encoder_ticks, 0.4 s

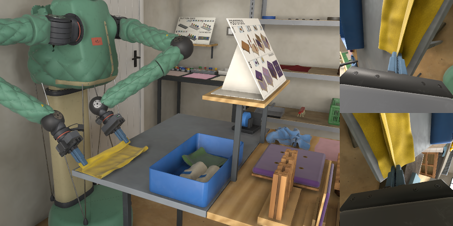R joints 79 98 -127 129 -7 -34 1, 479 -548 830, 70 0 -71, 71 -1 70, 2. L joints 84 -14 -125 109 -142 93 48, 484 -276 830, 71 0 -71, -71 0 -71, 2. Torso joints 762. Base. Camera 1311 -1423 1385, -44 85 -28, 88 47 2
2942,3162,598,3521,1970,1665,2060,2,3004,1887,622,3292,434,3107,2598,2,762,0,0,2048

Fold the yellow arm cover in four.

2947,3161,587,3520,1940,1664,2084,1,3002,1883,618,3292,429,3112,2604,0,762,0,0,2048
